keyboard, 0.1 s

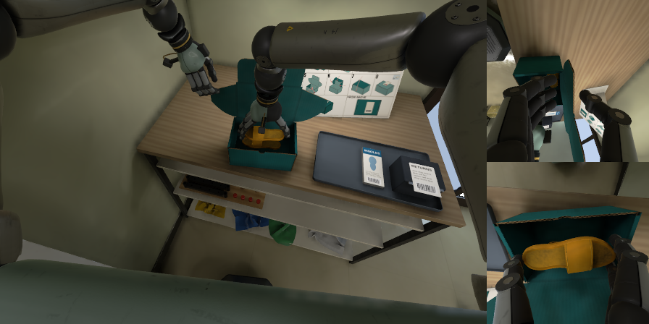R 69 511 484, 2 99 10, -99 1 13, 126, tips 0 -79 143, 23 71 147, 0 80 143, -23 70 148. L -103 401 596, 39 91 14, 15 -21 97, 36, tips 0 28 145, 23 -26 147, 0 -26 147, -23 -26 147. Base. Head 6 54. Camera 1483, 0 82 58, 100 0 0

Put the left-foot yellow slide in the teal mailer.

R> f8 k1
